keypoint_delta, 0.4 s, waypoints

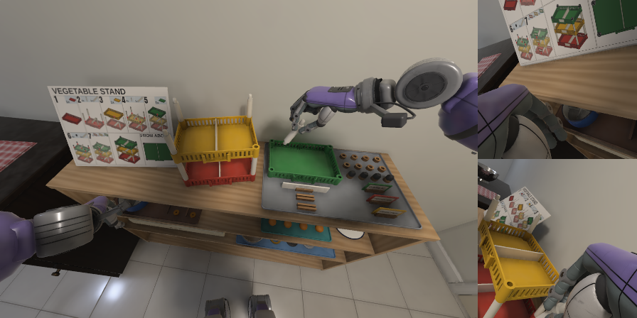R 160 271 341, -26 95 16, -74 -31 60, 6, tips 15 35 124, 24 52 125, 5 60 126, -11 43 56. L -364 487 174, 0 100 0, 70 0 -72, 26, tips 15 -26 124, 24 -67 125, 6 -67 126, -10 -40 66. Base. Head -4 50. Camera 529, 0 76 64, 100 0 0

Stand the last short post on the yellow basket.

R432490493481495506486496492t500515495i499495497m500488495r500500500 L500500500503500497497500503t500500500i500501500m500500500r500500500 B500500500 E500500
